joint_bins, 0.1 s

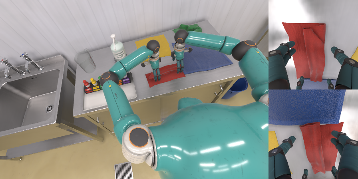R joints 81 38 -60 83 79 -95 -122, 515 -98 934, 1 0 -100, -100 0 -1, 100, tips 0 -59 146, 12 57 146, -12 58 147. L joints 87 37 -69 86 -95 90 66, 495 61 936, 2 -1 -100, 100 1 2, 100, tips 0 59 145, 12 -58 147, -12 -58 147. Torso joints 483. Base. Camera -52 177 1665, 53 6 -85, -18 -97 -18

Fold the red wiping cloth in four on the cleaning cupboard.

128 128 128 128 128 128 128 196 128 132 128 128 125 128 128 125 128 128 128 128 128 128 128 128 195 128 124 128 128 131 128 128 131 128 128 128 128 128
